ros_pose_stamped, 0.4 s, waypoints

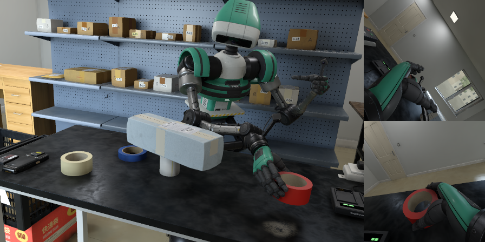R 811 -263 839, 72 37 -58, 52 -85 11, 96, tips 15 -7 124, 22 110 121, 4 106 125, -13 102 122, -27 98 106. L 505 70 1089, -9 -99 13, -99 8 -8, 96, tips 15 12 123, 21 -106 124, 4 -106 125, -13 -107 122, -28 -104 102. Camera 1390 -910 1244, -86 43 -28, 44 90 5
right_pose: {position: {x: 0.8109, y: -0.2631, z: 0.8395}, orientation: {x: -0.849, y: -0.266, z: -0.449, w: 0.077}}
right_gripper: {position: 0.0960}
right_thumb: {thumb_x: 0.0153, thumb_y: -0.0074, thumb_z: 0.1244}
right_index: {index_x: 0.0215, index_y: 0.1097, index_z: 0.1211}
right_middle: {middle_x: 0.0036, middle_y: 0.1060, middle_z: 0.1251}
right_ring: {ring_x: -0.0127, ring_y: 0.1024, ring_z: 0.1222}
right_little: {little_x: -0.0266, little_y: 0.0977, little_z: 0.1056}
left_pose: {position: {x: 0.5052, y: 0.0698, z: 1.0889}, orientation: {x: 0.426, y: -0.505, z: 0.529, w: 0.532}}
left_gripper: {position: 0.0960}
left_thumb: {thumb_x: 0.0151, thumb_y: 0.0120, thumb_z: 0.1231}
left_index: {index_x: 0.0211, index_y: -0.1056, index_z: 0.1242}
left_middle: {middle_x: 0.0040, middle_y: -0.1062, middle_z: 0.1253}
left_ring: {ring_x: -0.0126, ring_y: -0.1069, ring_z: 0.1215}
left_little: {little_x: -0.0281, little_y: -0.1044, little_z: 0.1022}

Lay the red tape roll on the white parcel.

right_pose: {position: {x: 0.7085, y: -0.3353, z: 0.9561}, orientation: {x: -0.825, y: -0.334, z: -0.441, w: 0.117}}
right_gripper: {position: 0.0847}
right_thumb: {thumb_x: 0.0143, thumb_y: 0.0156, thumb_z: 0.1274}
right_index: {index_x: 0.0206, index_y: 0.0993, index_z: 0.1244}
right_middle: {middle_x: 0.0038, middle_y: 0.0910, middle_z: 0.1260}
right_ring: {ring_x: -0.0117, ring_y: 0.1004, ring_z: 0.1222}
right_little: {little_x: -0.0275, little_y: 0.1009, little_z: 0.1036}
left_pose: {position: {x: 0.5049, y: 0.0701, z: 1.0885}, orientation: {x: 0.427, y: -0.505, z: 0.529, w: 0.532}}
